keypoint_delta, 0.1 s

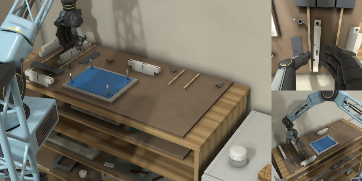R -348 936 1882, -4 100 2, -80 -4 60, 29, tips 0 -27 176, 30 25 178, 0 25 178, -30 25 178. Camera 1010, -3 54 84, 100 6 0

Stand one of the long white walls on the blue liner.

R500516500504501498496500503t500500500i500500499m500500500r500500500
